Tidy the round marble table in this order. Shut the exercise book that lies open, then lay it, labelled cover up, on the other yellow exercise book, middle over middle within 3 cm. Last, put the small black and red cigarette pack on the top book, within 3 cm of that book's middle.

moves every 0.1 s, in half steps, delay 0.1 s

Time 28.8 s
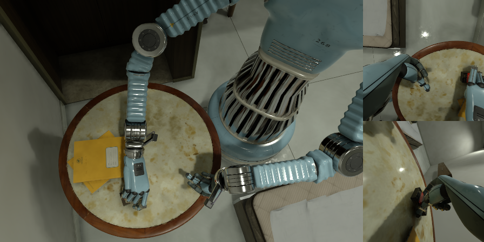C566 R470746288454587482536500407029t517552628i517625627m507570582r491563572l479561562e487650379 L520727298420536548469407519033t516435627i525387628m507386628r489386622l473383606e617670305

Rt499501500i500499500m501499498r500501498l501500499
Rt499501500i500496499m501499496r500500496l501500496
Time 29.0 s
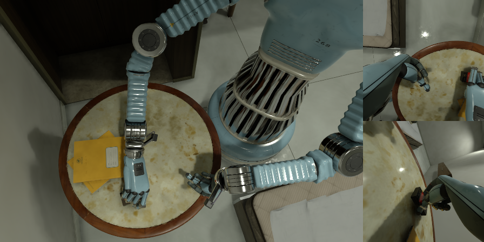C566 R470746288454587482536500407020t517558627i516620628m507570582r491563572l479561563e487650379 L520727298420536548469407519033t516435627i525387628m507386628r489386622l473383606e617670305

Ri501494499
R500496500t499503500i501495500m500499496r500500496l501500496
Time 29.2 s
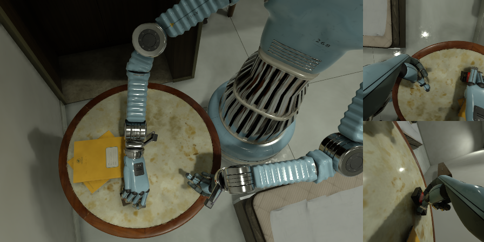C566 R470746288454587482536500407021t517557628i516620627m507570581r491563570l479561561e487650379 L520727298420536548469407519033t516435627i525387628m507386628r489386622l473383606e617670305

R500480500t499506500i501494500m500499496r500500496l501500497
R500460500r499500496l501500497
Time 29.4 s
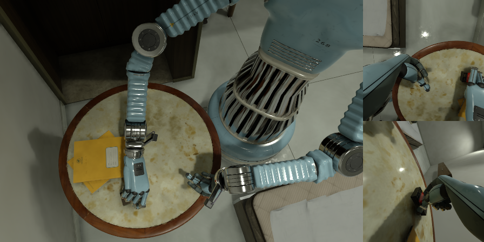C566 R470746288454587482536500407020t517558628i516618627m507569581r491562567l479561559e487650379 L520727298420536548469407519033t516435627i525387628m507386628r489386622l473383606e617670305

R500452500i500494500r499500496l500500497e481488538
R502456501m501499496r499500496l500500497e485488535
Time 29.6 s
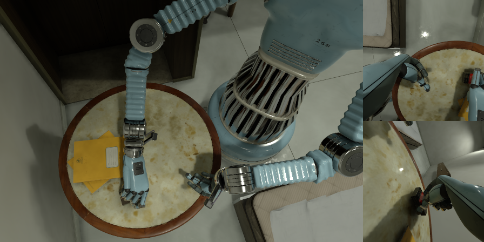C566 R470742288453587482536500407018t517559628i517618627m507569580r491562565l479561557e485648382 L520727298420536548469407519033t516435627i525387628m507386628r489386622l473383606e617670305

R502472501r500500496l500500497
Rr500501497l500501497
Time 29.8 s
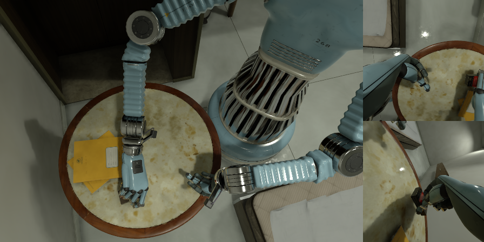C566 R470737288453587482536500407018t517559628i516618627m507569580r491562562l479562555e483647386 L520727298420536548469407519033t516435627i525387628m507386628r489386622l473383606e617671305

hold
Rr499502498l500501498
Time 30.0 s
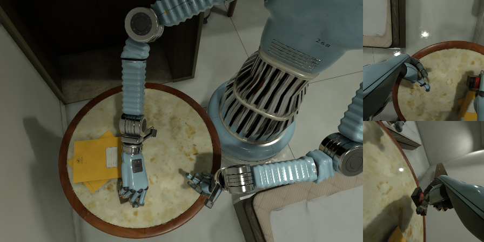C566 R470736288454587482536500407017t517560628i516618628m507569580r491562560l478562553e483646386 L520727298420536548469407519033t516435627i525387628m507386628r489386622l473383606e617670305

R498498503
R485498516500508500500
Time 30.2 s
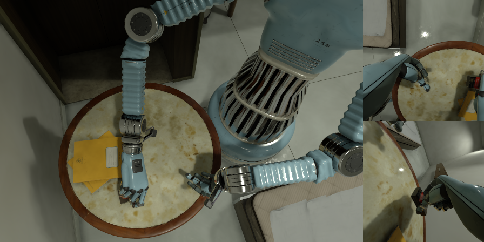C566 R470736288454587482536500407017t517560628i516618628m507569580r491563559l478563552e483646386 L520727298420536548469407519033t516435627i525387628m507386628r489386622l473383606e617671305

R467498533500518500500r500502499
R448498552499526502500
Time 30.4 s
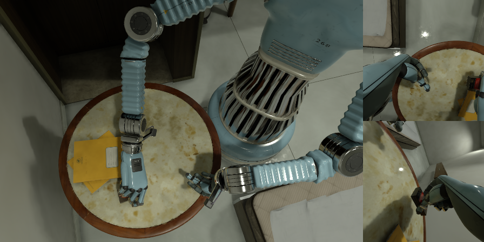C566 R469736290453587483534500406017t517560628i516618628m507569580r490563558l478563551e482645387 L520727298420536548469407519033t516435627i525387628m507386628r489386622l473383606e617671305

R434498567500532500500
R428500573500534500500
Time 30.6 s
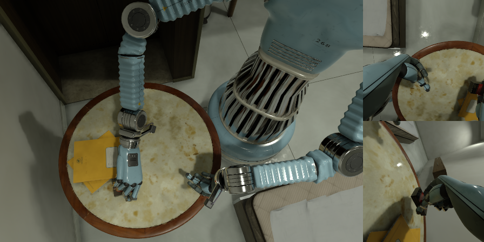C566 R463735295451586487525500403017t517560628i516618628m507569580r490565558l478563551e480640388 L520727298420536548469407519033t516435627i525387628m507386628r489386622l473383606e617670305

R427498570500534500500e489476521
R429500571502534501500
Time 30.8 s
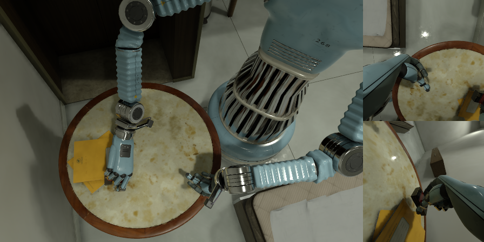C566 R455735304450587494511499401017t517560628i516618628m507569580r490565557l478563551e479638391 L520727298420536548469407519033t516435627i525387628m507386628r489386622l473383606e617670305

R431502568502534501500
R448516552500526500500
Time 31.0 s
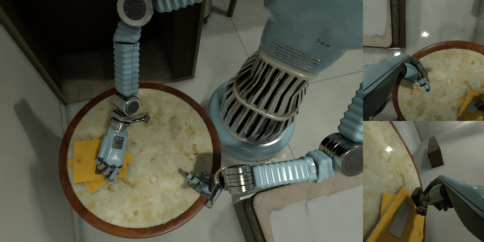C566 R447735312450587501498500400017t517560628i516618628m507569580r490565557l478563551e478635394 L520727298420536548469407519033t516435627i525387628m507386628r489386622l473383606e617671305

R469530530500514500500
R487534513500506500500
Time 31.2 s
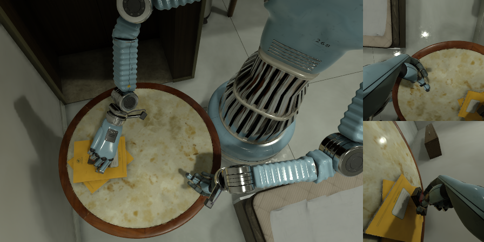C566 R440737318450587506488500401017t517560628i516618628m507569580r490565557l478563551e478636396 L520727298420536548469407519033t516435627i525387628m507386628r489386622l473383606e617671305

R498528503
R502516501
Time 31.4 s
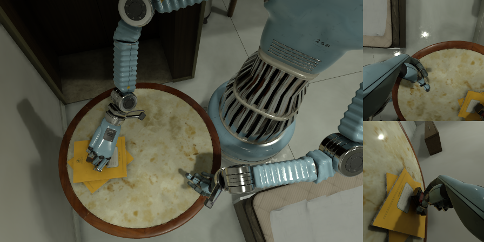C566 R438741320451587507485500401017t517560628i516618628m507569580r490565557l478563551e479640396 L520727298420536548469407519033t516435627i525387628m507386628r489386622l473383606e617671305

R501506498
hold
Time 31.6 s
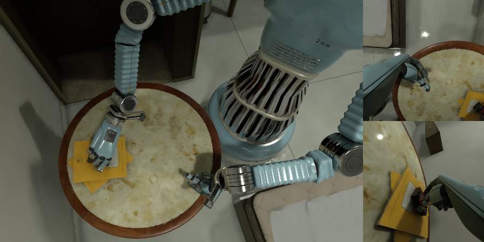C566 R439743320451587507485500401017t517560628i516618628m507569580r490565557l478563551e479642395 L520727298420536548469407519033t516435627i525387628m507386628r489386622l473383606e617671305

hold
Rt498503500i501495500m500499497
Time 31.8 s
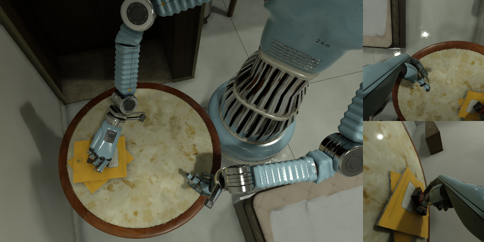C566 R438743320451587507485500401017t517560628i516618628m507569580r490565557l478563551e479642395 L520727298420536548469407519033t516435627i525387628m507386628r489386622l473383606e617671305

Rt499501500i500498500m500499499
Rt500499500i500501500m500499500
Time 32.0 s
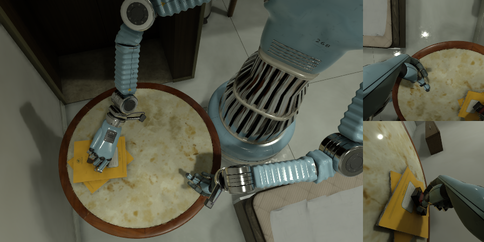C566 R438743320451587507485500401017t517560628i516618628m507569580r490565557l478563551e479642395 L520727298420536548469407519033t516435627i525387628m507386628r489386622l473383606e617671305

Rt500497500i500503500m500500499
Rt500495500i500505500m500500499
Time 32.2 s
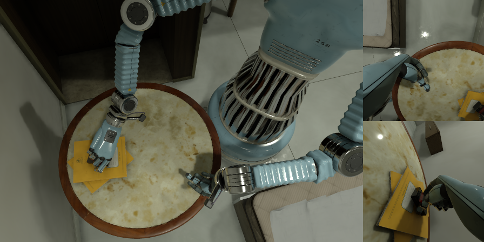C566 R439743320451587507485500401018t517559628i516619628m507569581r490565557l478563551e479642395 L520727298420536548469407519033t516435627i525387628m507386628r489386622l473383606e617671305

Rt499490500i500510500m501500500r500500502l500500503
R502498501t499493500i500507500r500498509l501498507
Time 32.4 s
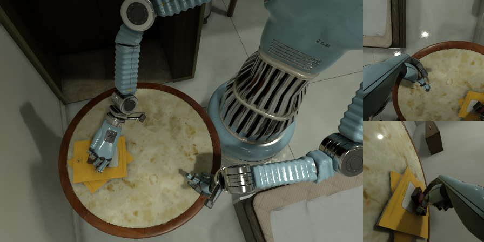C566 R439743320451587507485500401022t517557628i516621628m506569581r490565557l478563551e479642395 L520727298420536548469407519033t516435627i525387628m507386628r489386622l473383606e617671305

Rr500499506l502497507e499494490
Rr500499509l502499506
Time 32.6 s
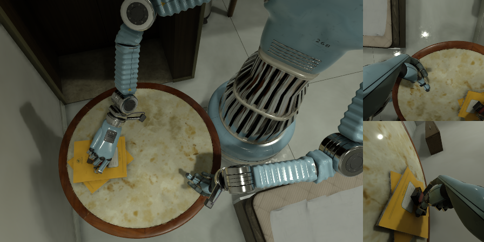C566 R439743320451587507485500401031t517551628i516628628m507569581r491564561l478562554e479642395 L520727298420536548469407519033t516435627i525387628m507386628r489386622l473383606e617671305

Rr500500506l501501503
R500500500r500499504l501500502
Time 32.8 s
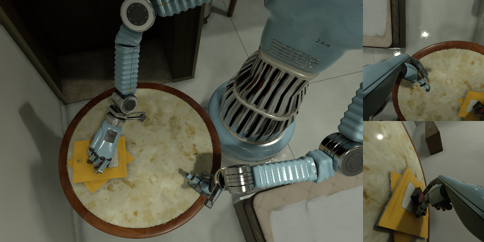C566 R439743320451587507485499401031t517550628i516628628m507568582r491563566l479560559e479641394 L520727298420536548469407519033t516435627i525387628m507386628r489386622l473383606e617670305

Rr500500503l501500502
R500496500
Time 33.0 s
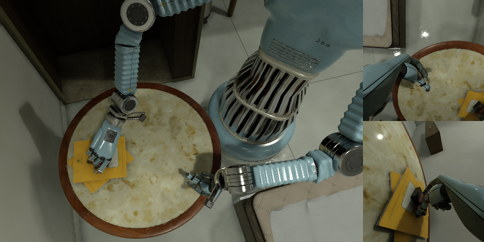C566 R439743320451587507485500401031t517550628i516628628m507568582r491563570l479561560e479641394 L520727298420536548469407519033t516435627i525387628m507386628r489386622l473383606e617670305

R503482502l501500502
R507466504
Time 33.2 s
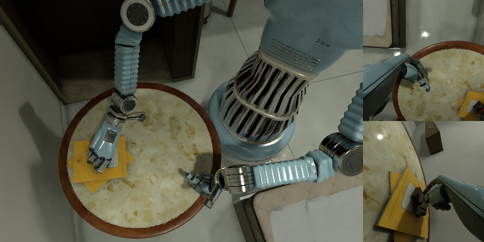C566 R439743320451587507485500401031t517550628i516628628m507568582r491563571l479561562e479641394 L520727298420536548469407519033t516435627i525387628m507386628r489386622l473383606e617670305

R514448511
R528440523
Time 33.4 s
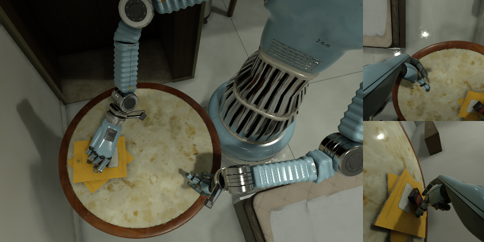C566 R439739320451587507485499401031t517550628i516628628m507568582r491563572l480561563e478637395 L520727298420536548469407519033t516435627i525387628m507386628r489386622l473383606e617670305

R546442536
R563450550
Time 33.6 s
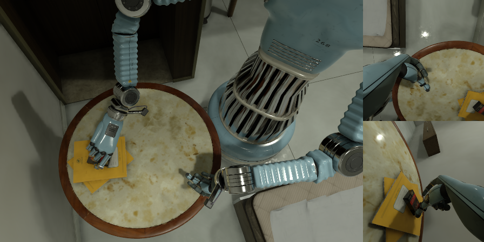C566 R442732323450587507485499401031t517550628i516628628m507568582r491563572l480561563e476631399 L520727298420536548469407519033t516435627i525387628m507386628r489386622l473383606e617670305

R569454556e495448542
R569456556
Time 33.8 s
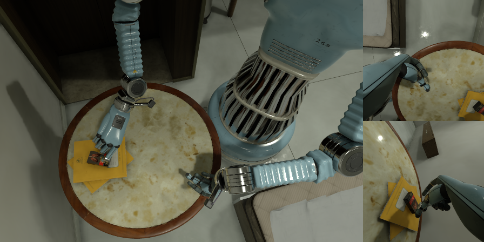C566 R449727328450587507485499401031t517550628i516628628m507568582r491563572l480561563e475625405 L520727298420536548469407519033t516435627i525387628m507386628r489386622l473383606e617670305

R563464547
R549472538
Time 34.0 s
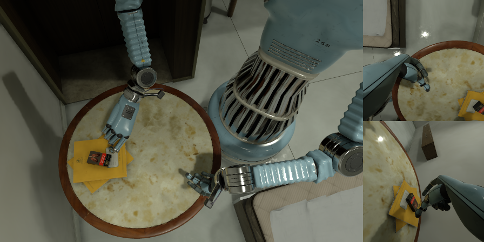C566 R456722334450586507485499401031t517550628i516628628m507568582r491563572l480561563e475619409 L520727298420536548469407519033t516435627i525387628m507386628r489386622l473383606e617671305

R527486522
R509496508
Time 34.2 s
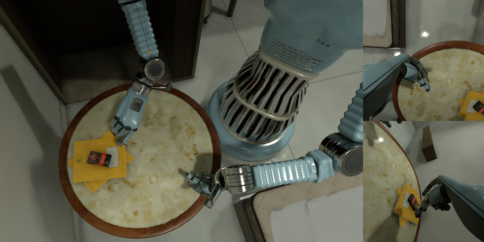C566 R462718339450587507485499401031t517550628i516628628m507568582r491563572l480561563e475616413 L520727298420536548469407519033t516435627i525387628m507386628r489386622l473383606e617671305

hold
hold
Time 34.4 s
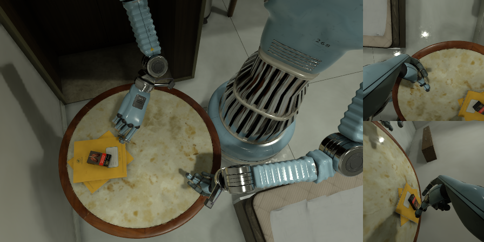C566 R463718340450587507485500401031t517550628i516628628m507568582r491563572l480561563e475616414 L520727298420536548469407519033t516435627i525387628m507386628r489386622l473383606e617671305

hold
hold
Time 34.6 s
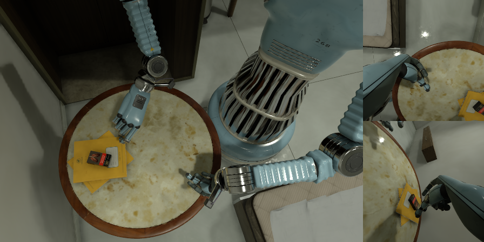C566 R463718340451587507485500401031t517550628i516628628m507568582r491563572l480561563e475616414 L520727298420536548469407519033t516435627i525387628m507386628r489386622l473383606e617671305

hold
hold
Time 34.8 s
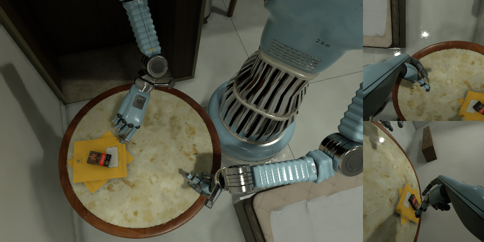C566 R463718339451587507485500401031t517550628i516628628m507568582r491563572l480561563e475616414 L520727298420536548469407519033t516435627i525387628m507386628r489386622l473383606e617671305

hold
hold
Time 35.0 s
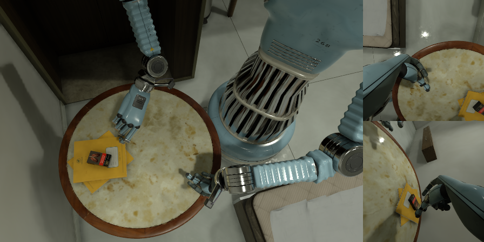C566 R463718339451587507485500401031t517550628i516628628m507568582r491563572l480561563e475616414 L520727298420536548469407519033t516435627i525387628m507386628r489386622l473383606e617671305

hold
hold
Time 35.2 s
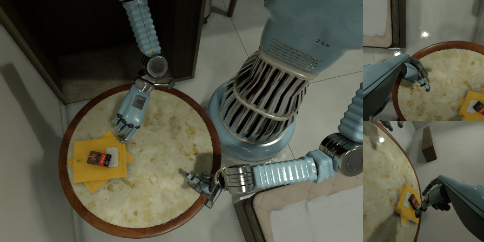C566 R463718339451587507485500401031t517550628i516628628m507568582r491563572l480561563e475616414 L520727298420536548469407519033t516435627i525387628m507386628r489386622l473383606e617671305

done
